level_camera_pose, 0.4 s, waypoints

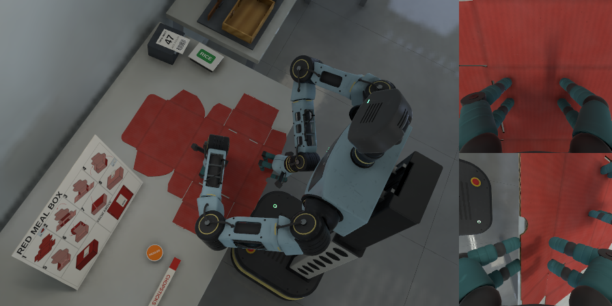R 313 1576 581, -46 87 18, -81 -50 33, 34, tips 19 -26 110, 19 25 110, -19 25 110, -19 -26 111. L 111 1578 575, -1 100 0, 45 0 89, 72, tips 19 44 131, 19 -44 131, -19 -43 131, -19 45 131. Base. Camera 1594, 10 92 37, 99 -11 0
R578894395454587518419450533034t500500500i500500500m500500500r500500500 L528894394499600500545500589072t500500500i500500500m500500500r500500500 B500500500

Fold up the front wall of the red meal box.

R573885405460589521420455540034t500501500r500501499 L528897393500600500545500589076t500501500i500499500m500498501r500500501
